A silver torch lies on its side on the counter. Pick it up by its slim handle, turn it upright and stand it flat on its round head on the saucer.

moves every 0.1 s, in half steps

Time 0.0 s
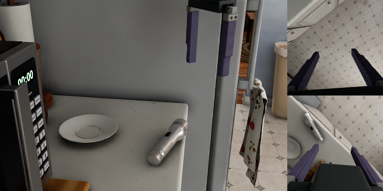C523 R530552404500600500552500414080e543474455 L565546342500600500561500579080e607492307

hold
R500504500 L500504500
R500512500e500512500 L500512500e500512500
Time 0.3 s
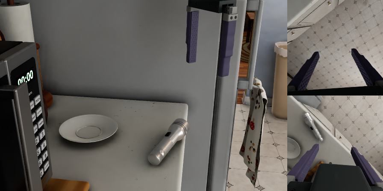C523 R530552404500600500552500414080e543474455 L565546342500600500561500579080e607492307

R500526500e500526500 L500526500e500528500
R500540500e500540500 L500540500e500540500
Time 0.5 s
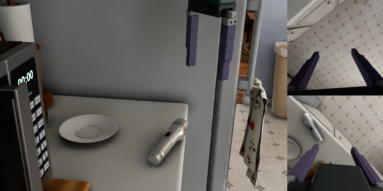C523 R530555404500600499552500414080e543477455 L565549342500600500561500579080e607495307

R500550500e502546500 L500550500e500544500
R500552500e501548498 L500552500e502546501
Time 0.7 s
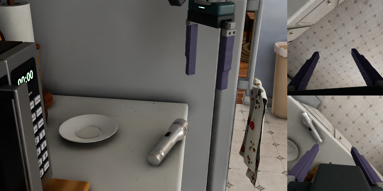C523 R530560404500600499552500414080e543482455 L565554342500600500562500579080e608499308

R500548500e502546500 L500548500e502546500
R500546500e500546500 L500546502e500544500
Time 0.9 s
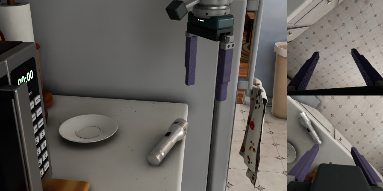C523 R530565404500600500552500414080e543486455 L565559342500600500562500579080e608504308

R500546500e500546500 L500546500e500544500
R500542500e500542500 L500542500e500544500
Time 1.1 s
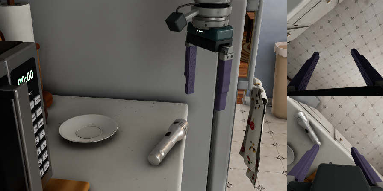C523 R530570404500600500552500414080e543491455 L565564342500600500562500579080e608508308

R500540500e500542500 L500540500e500542500
R500542500e500542500 L500542500e500542500
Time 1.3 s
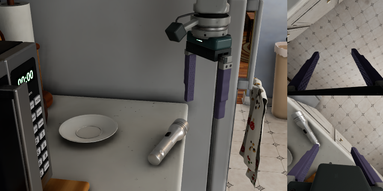C523 R530574404500600499552500414080e543495455 L565568342500600500561500579080e608513308

R500544500e500542500 L500544500e500542500
R500542500e500542500 L500542500e500542500
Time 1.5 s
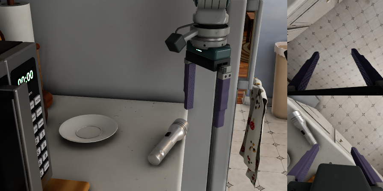C523 R530578404500600500552500414080e543500455 L565573342500600500562500579080e608517308

R500540500e500542500 L500540500e500544500
R500542500e500542500 L500542500e500544500
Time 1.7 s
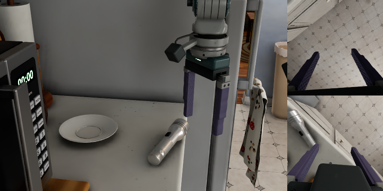C523 R530582404500600500552500414080e543504455 L565576342500600500562500579080e608521308

R500540500e500542500 L500542500e500542500
R500540500e500542500 L500542500e500542500
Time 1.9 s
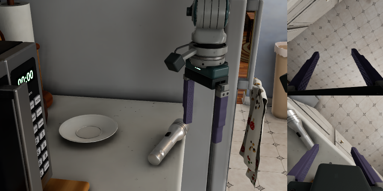C523 R530587404500600500552500414080e543509455 L565581342500600500562500579080e608526308

R500534500e499538502 L500534500e498540499
R500524500e497528503 L500522500e497532497
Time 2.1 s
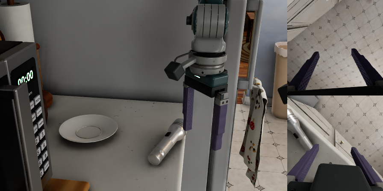C523 R530591404500600499552500414080e543513455 L565585342500600500562500579080e608530308

hold
hold
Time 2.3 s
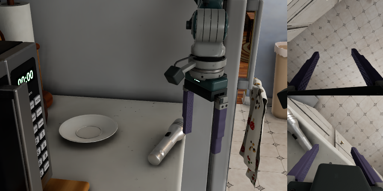C523 R530592404500600500552500414080e543514455 L565586342500600500562500579080e607532307

hold
hold
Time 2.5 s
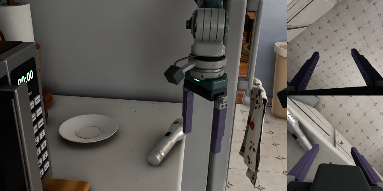C523 R530592404500600500552500414080e543514455 L565586342500600500561500579080e607532307

hold
R485500514506488499478
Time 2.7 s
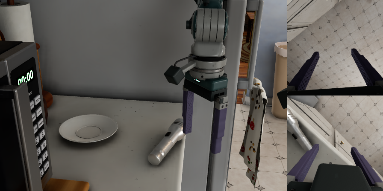C523 R530592404500600500552500414080e543514455 L565586342500600500562500579080e607532307

R468498531512476499500
R450496546516464500500
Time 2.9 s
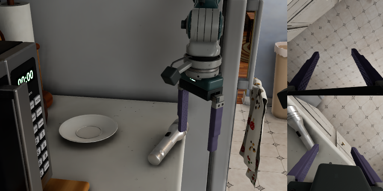C523 R527591406500600503558503419080e542513455 L565586342500600500562500579080e607532307

R440494556520458497500
R436496559521454495500
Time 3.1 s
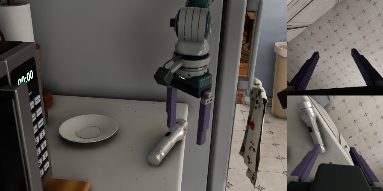C523 R521591412500600510570507429069e541512454 L565586342500600500562500579080e607532307

R447502550521456495500
R468512535517462496500
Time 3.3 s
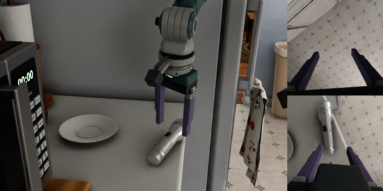C523 R516591417500599517580510441058e540512453 L565586342500600500562500579080e607532307

R481516523516470496500e492510484
R493512512510484498500e493504489
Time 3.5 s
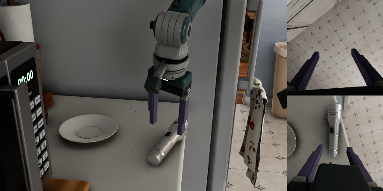C523 R513593420500597523586512451058e539513451 L565586342500600500561500579080e607532307

R497504503504494499500
hold
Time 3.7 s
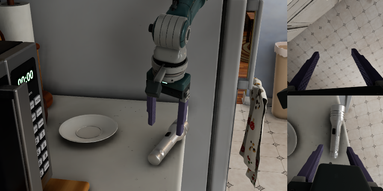C523 R513593420499597524588512453058e538513451 L565586342500600500562500579080e607532307

hold
R501518504500500500486
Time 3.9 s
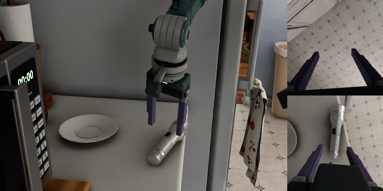C523 R513593420499597524588512453058e538513451 L565586342500600500562500579080e607532307

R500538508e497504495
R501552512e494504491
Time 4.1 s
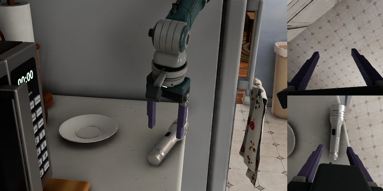C523 R513597421500597524588512453058e538514450 L565586342500600500562500579080e607532307

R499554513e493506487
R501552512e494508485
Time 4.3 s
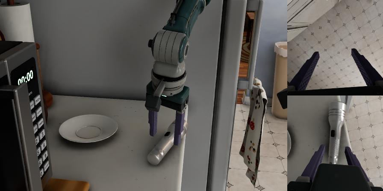C523 R513602423500597524588512453045e537515449 L565586342500600500562500579080e607532307

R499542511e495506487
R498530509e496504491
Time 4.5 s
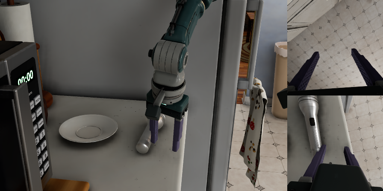C523 R513607424500597524588512453044e537516447 L565586342500600500562500579080e607532307

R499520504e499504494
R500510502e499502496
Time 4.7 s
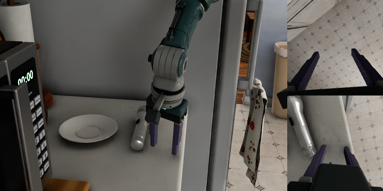C523 R513609424500597524588512453044e536516446 L565586342500600500562500579080e607532307

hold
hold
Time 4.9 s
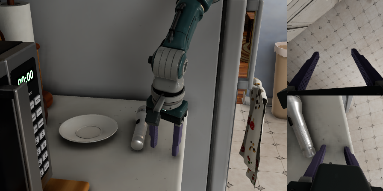C523 R513610424499597524588512453044e536516446 L565586342500600500562500579080e607532307

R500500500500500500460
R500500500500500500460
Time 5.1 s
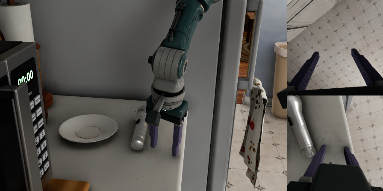C523 R513610424499597524588512453044e536516446 L565586342500600500562500579080e607532307

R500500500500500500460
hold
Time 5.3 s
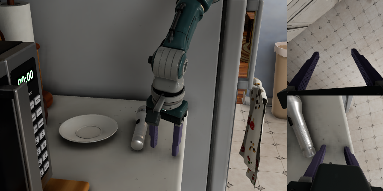C523 R513610424499597524588512453041e536516446 L565586342500600500562500579080e607532307

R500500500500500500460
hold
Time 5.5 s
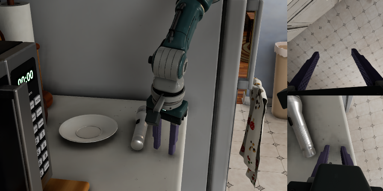C523 R513610424499597524588512453023e536516446 L565586342500600500562500579080e607532307

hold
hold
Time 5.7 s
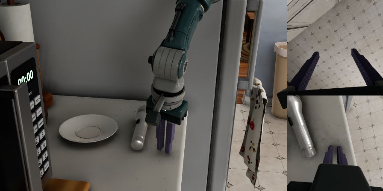C523 R513610424499597524588512453005e536516446 L565586342500600500562500579080e607532307

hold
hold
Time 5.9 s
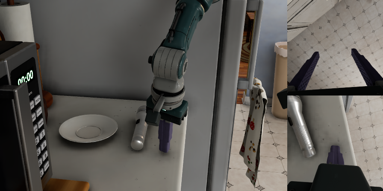C523 R513610424499597524588512453000e536516446 L565586342500600500562500579080e607532307

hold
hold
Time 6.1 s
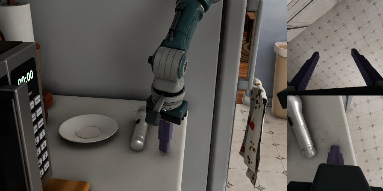C523 R513610424499597524588512453000e536516446 L565586342500600500562500579080e607532307

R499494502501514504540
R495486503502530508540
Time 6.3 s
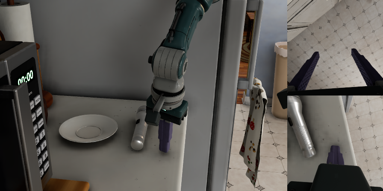C523 R513609424499597524586513451000e536516446 L565586342500600500562500579080e607532307

R491478504503546512540
R487474505506554515540
